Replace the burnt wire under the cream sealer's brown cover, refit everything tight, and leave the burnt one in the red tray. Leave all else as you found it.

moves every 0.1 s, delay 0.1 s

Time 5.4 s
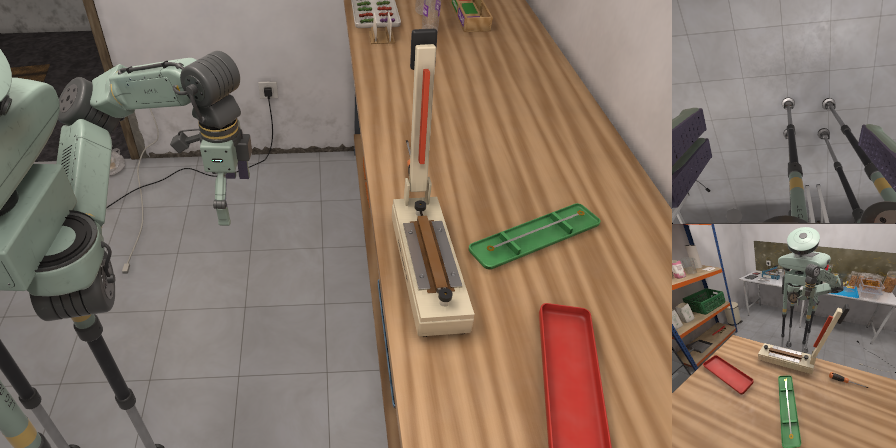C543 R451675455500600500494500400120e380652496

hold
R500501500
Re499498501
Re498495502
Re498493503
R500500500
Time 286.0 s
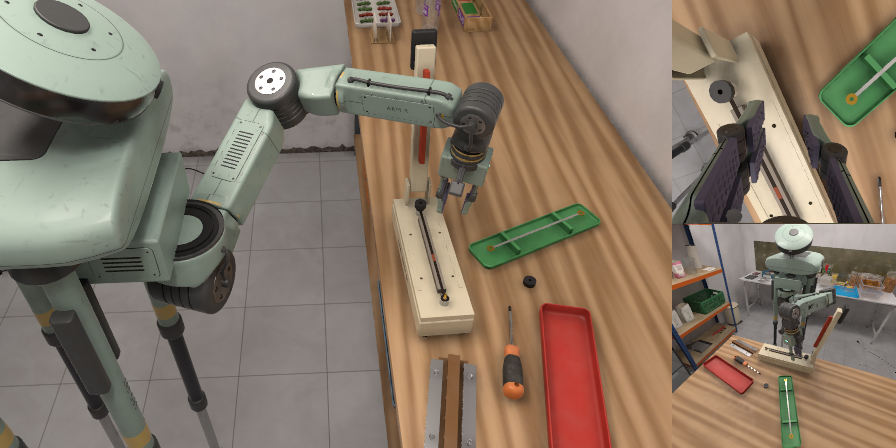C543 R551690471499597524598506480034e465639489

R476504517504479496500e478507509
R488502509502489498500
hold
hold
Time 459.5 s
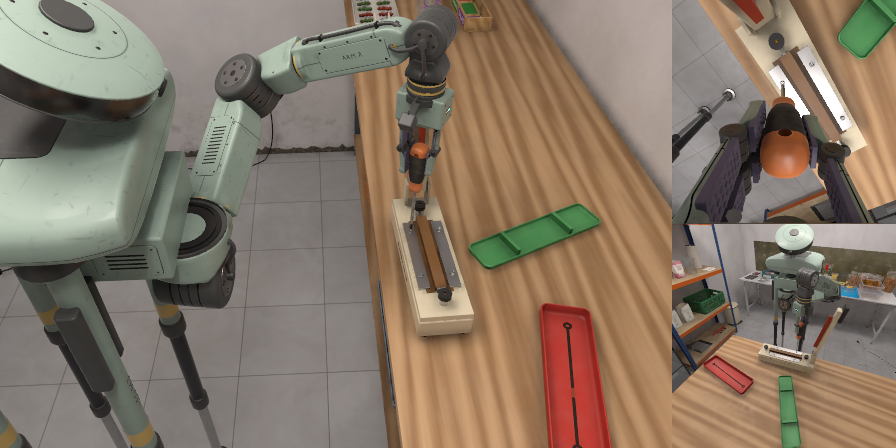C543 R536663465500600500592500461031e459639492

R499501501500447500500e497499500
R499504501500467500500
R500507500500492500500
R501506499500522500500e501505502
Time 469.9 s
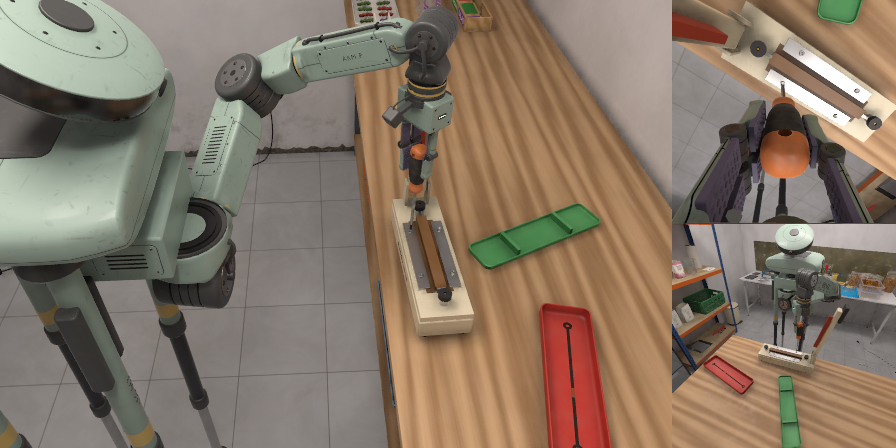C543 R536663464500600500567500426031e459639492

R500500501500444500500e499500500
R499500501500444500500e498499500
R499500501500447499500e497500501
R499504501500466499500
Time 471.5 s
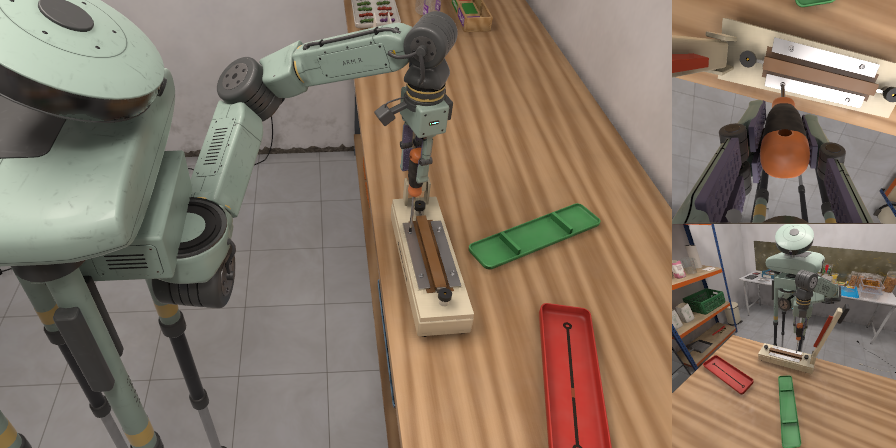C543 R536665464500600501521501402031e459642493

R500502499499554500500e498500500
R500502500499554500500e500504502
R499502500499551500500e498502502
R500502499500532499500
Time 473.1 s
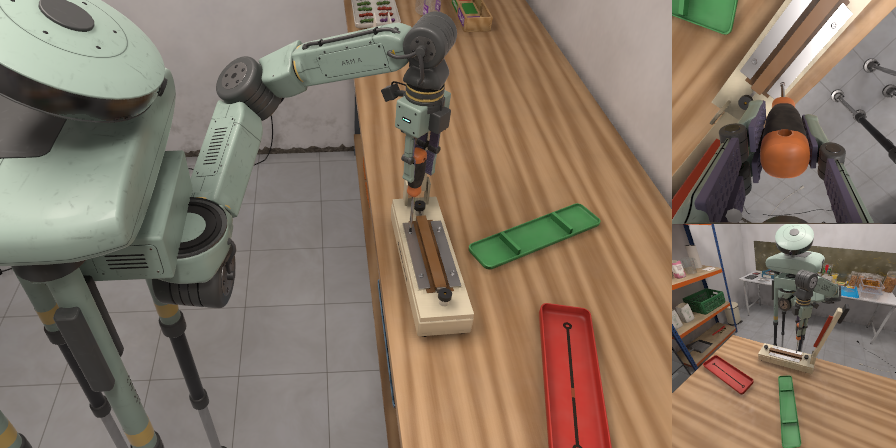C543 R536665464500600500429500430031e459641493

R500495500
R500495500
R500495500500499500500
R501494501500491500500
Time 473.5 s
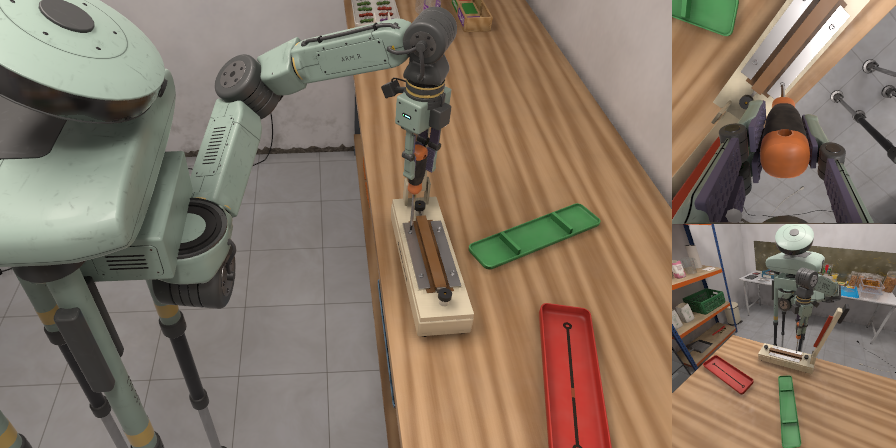C543 R536663464500600500429500430031e459639492

R503494501500481500500e503497498
R506496501500468500500e506498498
R508498501500457500500e507497497
R509499501500449500500e506497497
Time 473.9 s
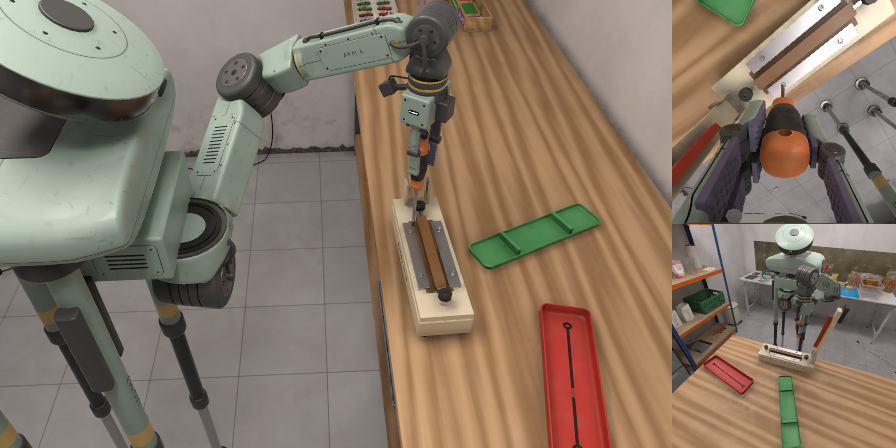C543 R537661464500600500451500413031e460638491

R509500501501448500500e506498497
R509500502500447500500e506498497
R509500501500447499500e506498497
R509500501500447499500e506497497
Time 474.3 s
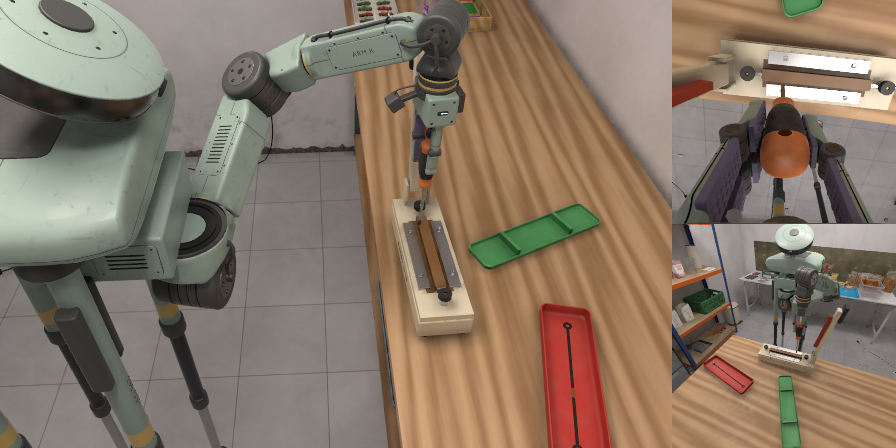C543 R541661465500600500527500404031e463637490

R509500501500446500500e507498497
R509500501500446500500e507497497
R510500501500447500500e507497496
R509500502500449499500e507499497
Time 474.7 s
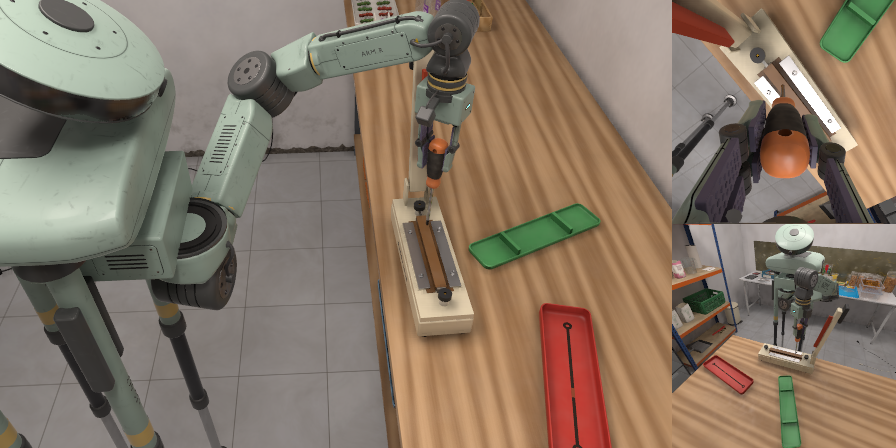C543 R545661465500600500589500453031e466636488

R508500502500452499500e505496496
R506501501500462500500
R504502500500475500500e503500499
R502501500500487499500e504503501
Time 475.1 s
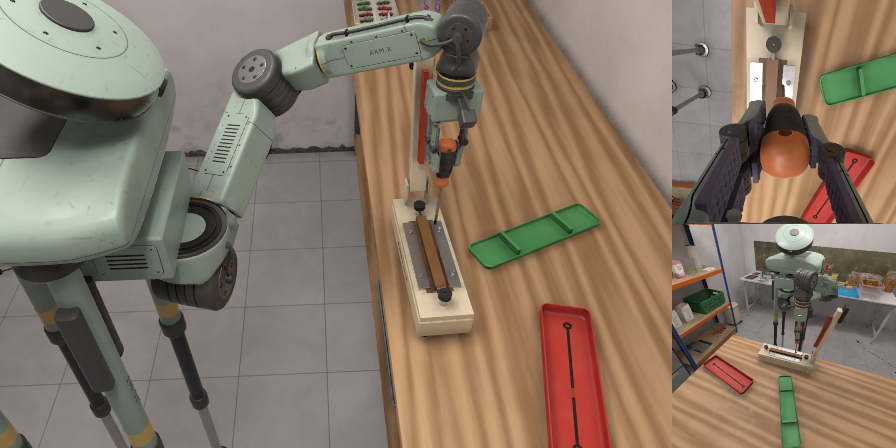C543 R549661466500600500598500521031e468634487

hold
hold
R503502502
R506504503
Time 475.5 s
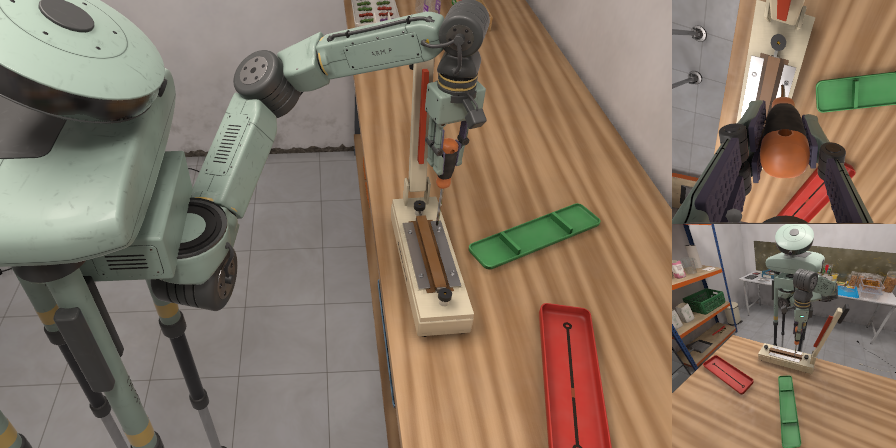C543 R549662466501600500595499532031e469636487

R505504502
R502503501
R500505500
R500506500500504501500
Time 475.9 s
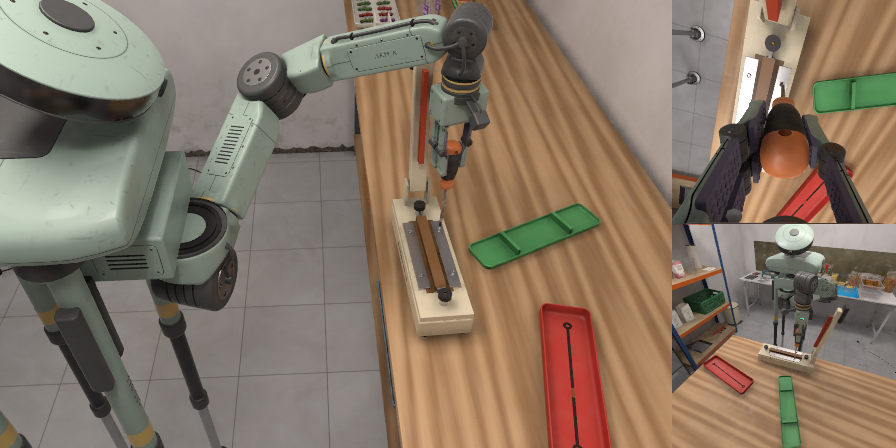C543 R551663467501600500595499532031e469637487

R501504500500524501500
R501502499500545500500e507512504
R501502499500554500500
R501502499500556500500e504507502
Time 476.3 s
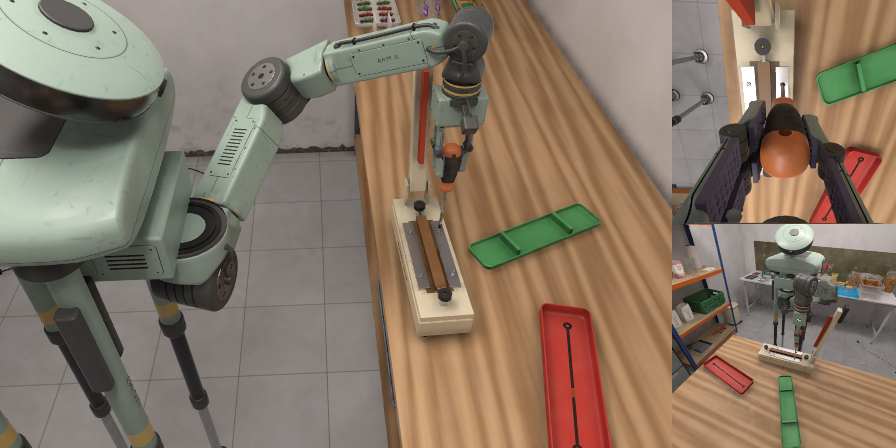C543 R551665466500600500600500497031e471640488

R502502499500558500500e502502500
R501502499500558500500e501503501
R501502498500558500500e499501500
R500502498500556499500e500503501
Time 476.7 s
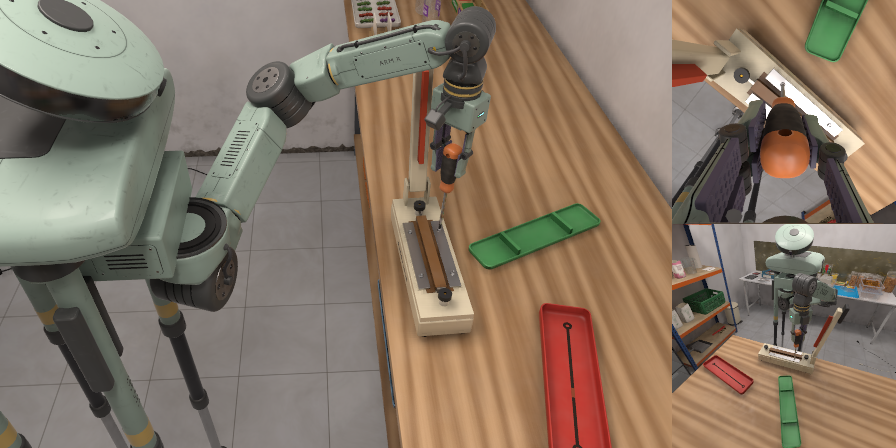C543 R551665466499600500554500416031e473642488

R500502499500556499500e498500501
R500502499500558500500e498503502
R500502499499558500500e497499501
R499502499499557499500e498502502
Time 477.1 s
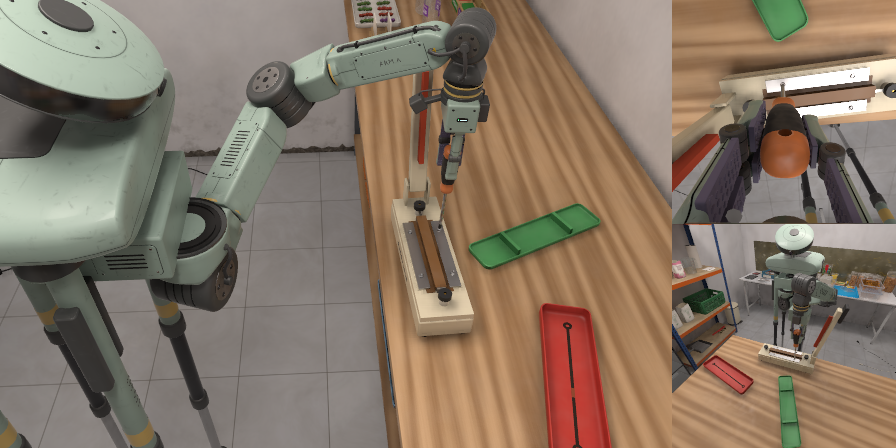C543 R551665465499600500483500401031e473642488

R499502499499557499500e496501502
R499502499499557500500e498501501
R499502500499557500500e496500501
R499502500499557500500e497503502
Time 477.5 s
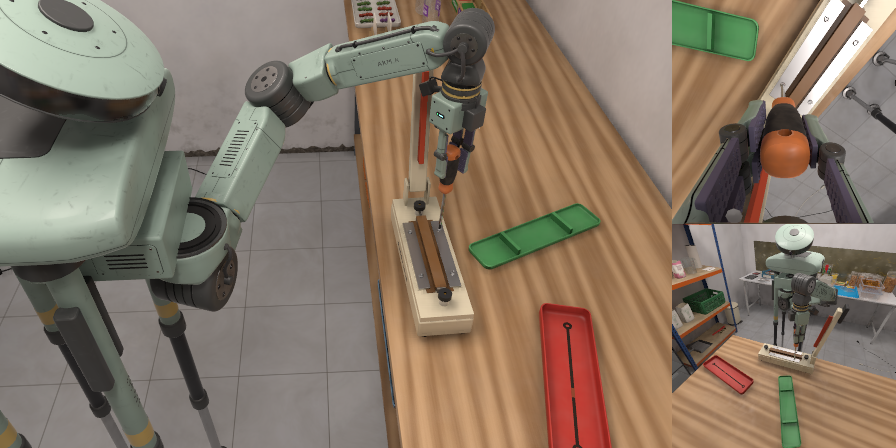C543 R551665465499600501414500448031e473642489

R499502500499557500500e497499501
R499502500499558500500e498502502
R499502501499557500500e498505503
R499502501499558500500e499503502
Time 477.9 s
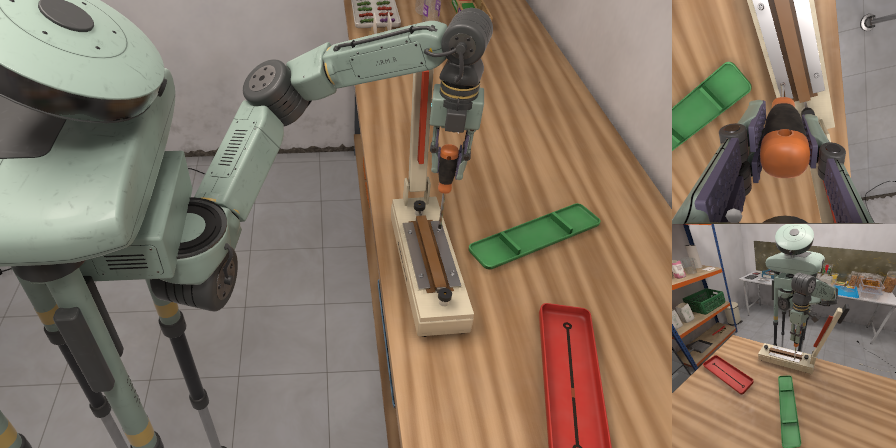C543 R550665465500600501404500530031e472641489

R500502501499557500500e498501501
R500502501499553501500e498500500
R500502501499533501500
R500502500499512500500
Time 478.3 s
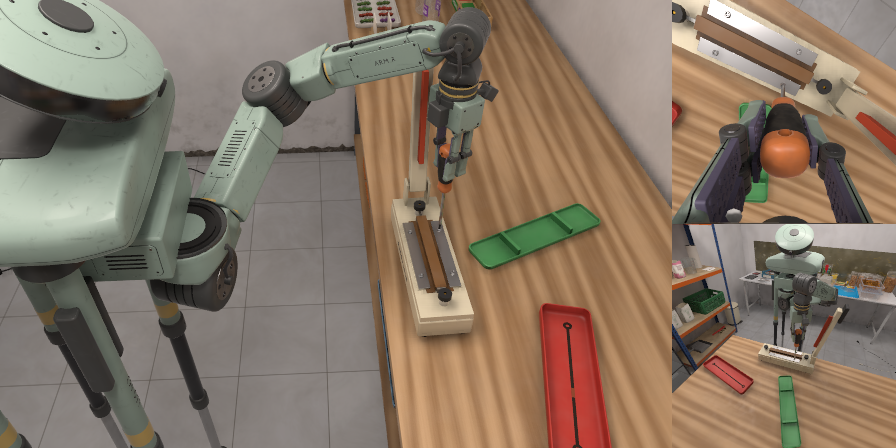C543 R550665466500600501458499591031e471641489

hold
hold
R500498500
R500494500499497501500
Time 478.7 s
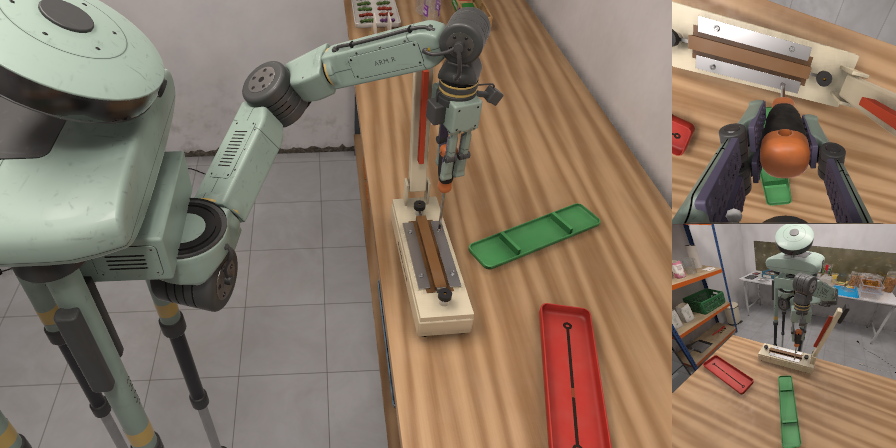C543 R550665466500600501468500595031e471642489

R500494499500477500500e497488496
R500497498500455500500e492483495
R499498498500445500500e491482494
R500499499500444500500e495491496
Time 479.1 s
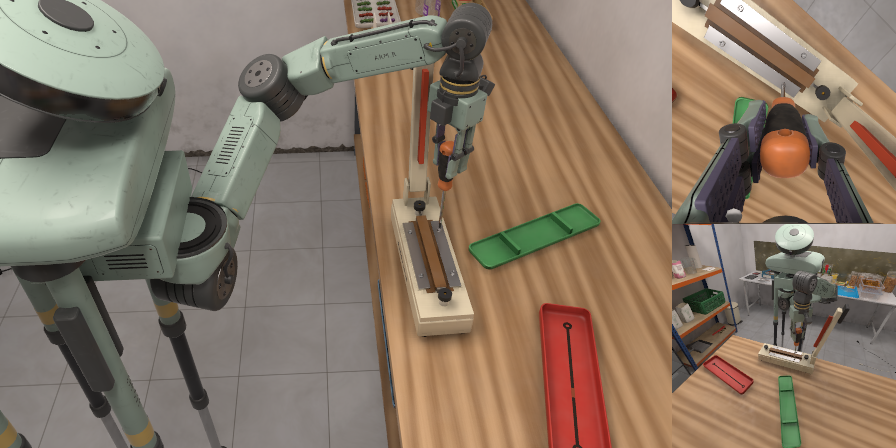C543 R550663466500600500430500571031e470638488

R501500499500444500500
R502500499500443500500e501499499
R501499499500443500500
R501500499500443500500e503503501
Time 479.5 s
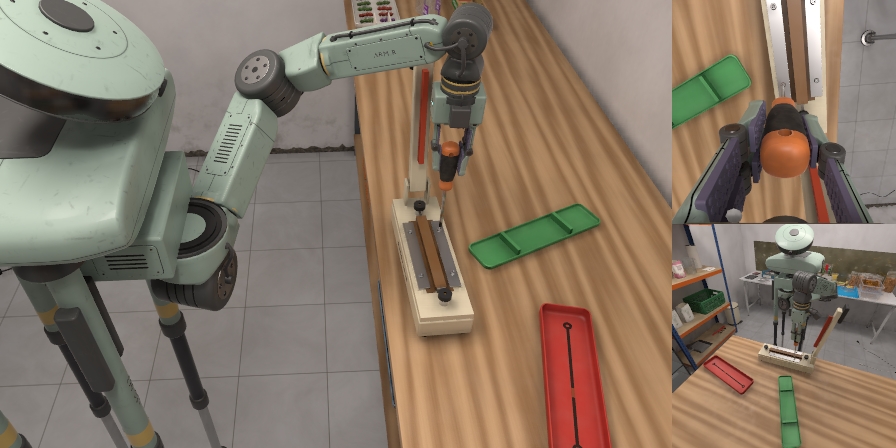C543 R550663465500600500400500494031e469635486

R502500499500443500500
R502500500500443500500e503501499
R501499500500443500500
R502500500500444500500e502500500
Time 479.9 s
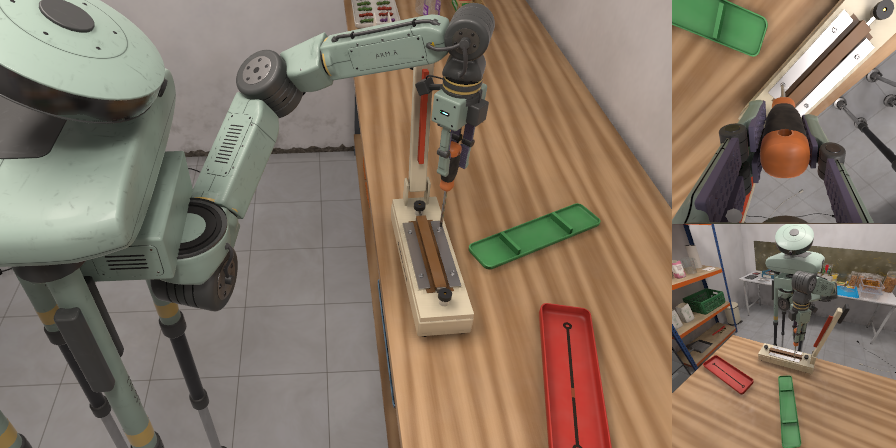C543 R551663465500600500440500420031e470635486

R501500501500444500500
R501500502500444500500e501501500
R501499502500444500500
R501500501500443500500e501501500
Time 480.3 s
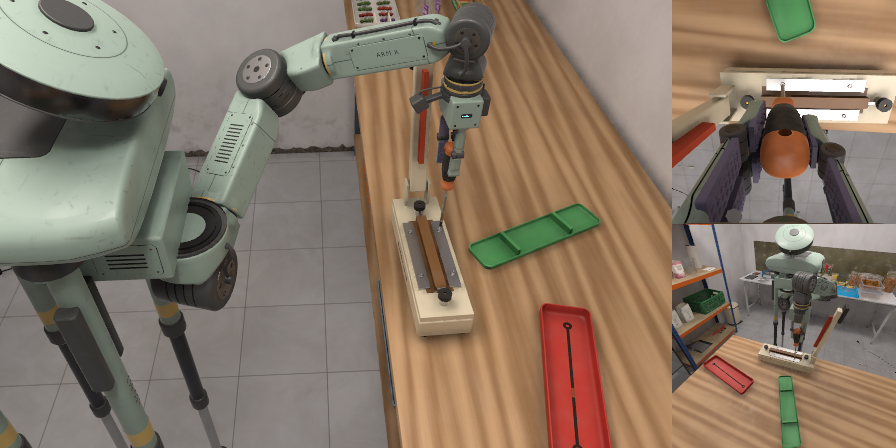C543 R552663466500600500531500405031e470634485

R500500502500444500500
R499500502500443500500e500503502
R499499502500443500500
R499500501500444500500e500502501
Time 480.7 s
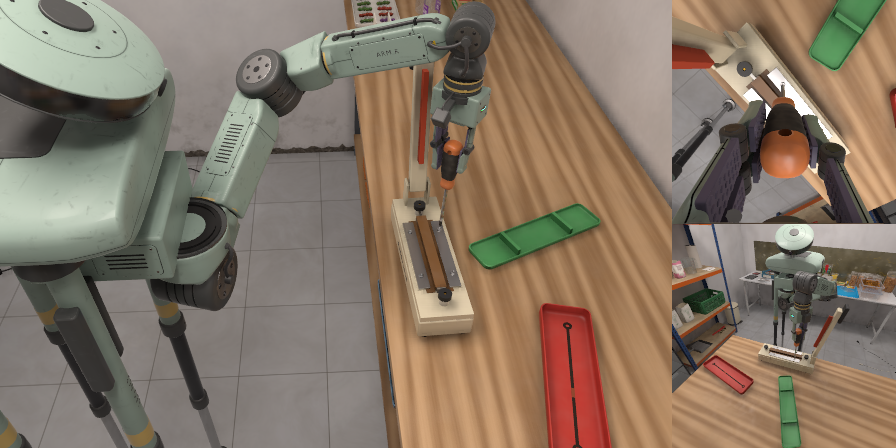C543 R551663466500600500587500452031e470634486

R499499501500444500500e499504502
R499501501500447500500e500504502
R499505501500467500500
R499508500500492500500
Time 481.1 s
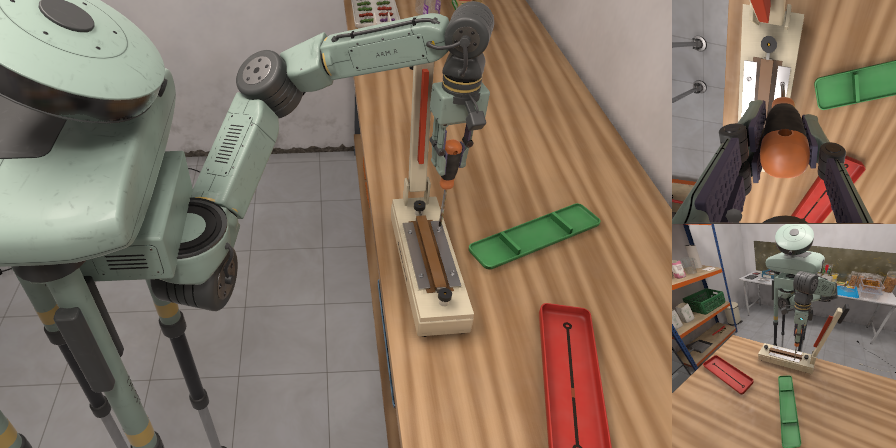C543 R551663467500600500596500527031e469635486

R500506500500522500500e502507504
R502502499500545500500e505508503
R502502499500555500500
R502502499500558500500e509515504
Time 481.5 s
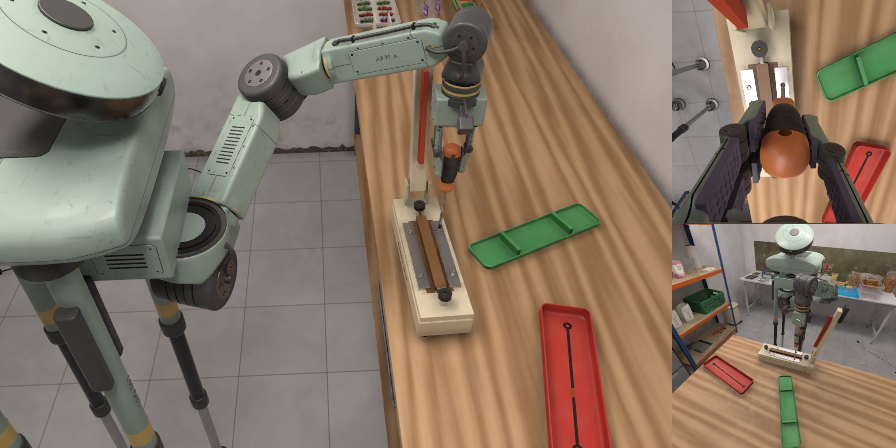C543 R551665466500600500599500487031e470637488

R501502499500557500500
R501502499500558500500e502504501
R501502498500558500500e499501500
R500502498500557499500e499501501
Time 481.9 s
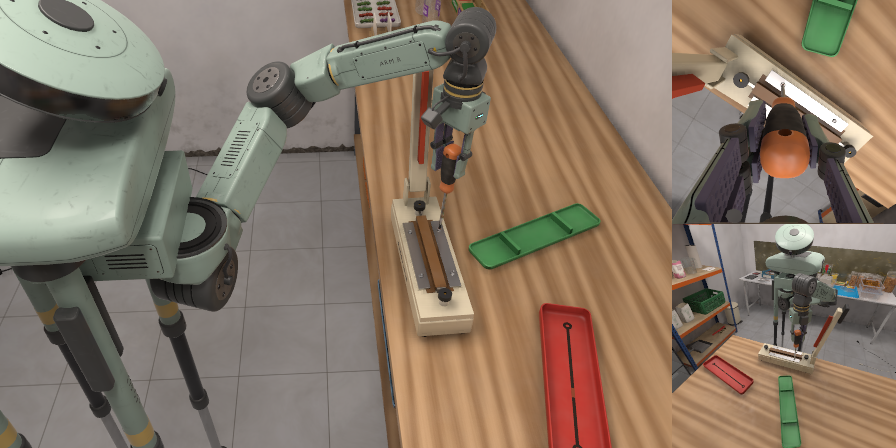C543 R551665466499600500554500416031e473642488

R500502498500556500500e499501501
R500502499499558500500e497499501
R500502499499558500500e497500501
R499502499499557500500e499504502
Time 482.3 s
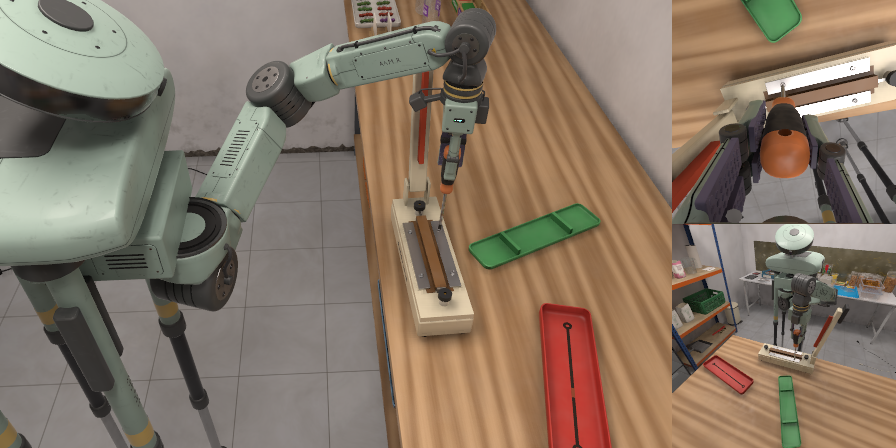C543 R551665465499600500463500407031e473641488

R499502499499557500500e499502501
R499502499499557500500e497503502
R498502500499557500500e495501502
R499502500499558500500e497502502
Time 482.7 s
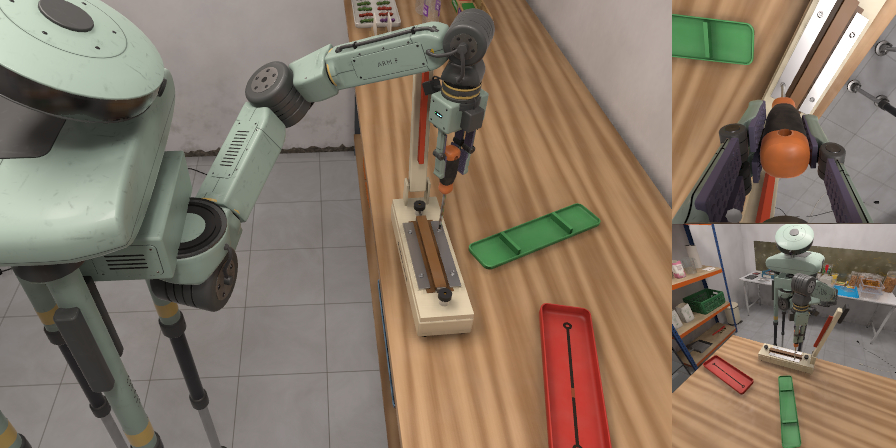C543 R550665465500600501410500457031e473642489

R499502500499558500500e497500501
R499502500499558500500e500504502
R499502501499558500500e498501501
R499502501499558500500e500501501
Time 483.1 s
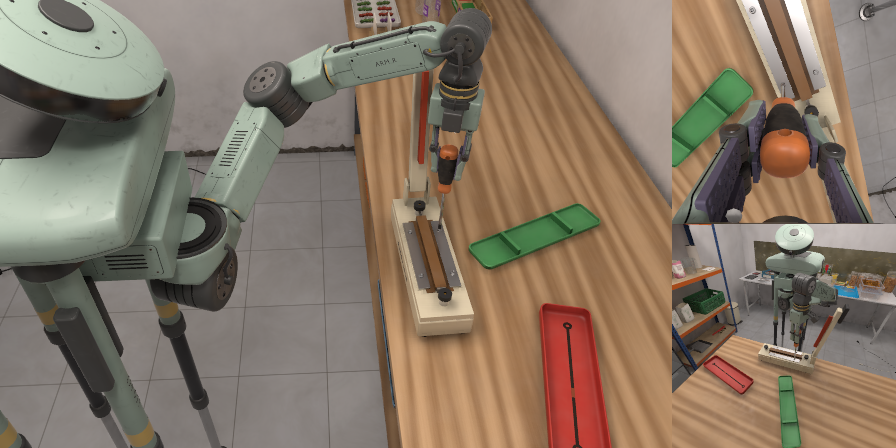C543 R550665465500600501409500541031e472642489

R500502501499557500500e498500501
R500502501499553501500e500502501
R500502501499533501500
R500502500499513500500
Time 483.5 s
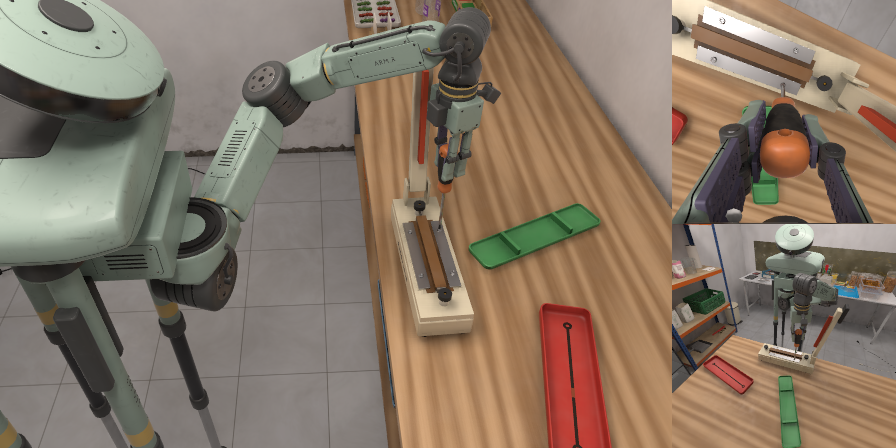C543 R550665466500600500464500593031e471642489

hold
hold
R500498499
R500494499499496501500
R499494498499476501500e497489496
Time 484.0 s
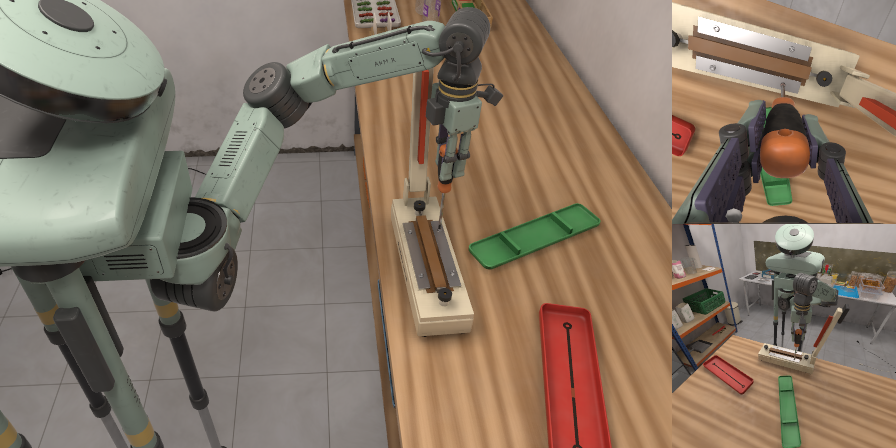C543 R550665466500600500469500595031e472643490

R500497498500455500500e493484495
R500498499501447500500
R501499498500444500500e492484493
R501500498500444500500e497492496
